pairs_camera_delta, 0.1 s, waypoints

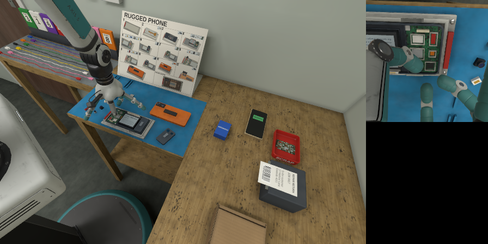R -282 -56 747, -4 62 79, -28 -76 58, 27, tips 0 -22 133, 112 -36 130, 13 18 132, -13 17 132, -112 -36 130. Base. Camera 604, 4 -62 -79

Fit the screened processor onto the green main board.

position x=+8 y=-19 z=+15 rotation rx=-0.5 ry=+4.9 rz=+6.2 grip=-3 thumb thumb_x=+0 thumb_y=+2 thumb_z=-1 index index_x=+1 index_y=+0 index_z=-1 middle middle_x=-2 middle_y=-2 middle_z=-1 ring ring_x=+2 ring_y=-2 ring_z=-1 little little_x=-1 little_y=+0 little_z=+0 | base forward=+0 left=+0 turn_left=+0.0
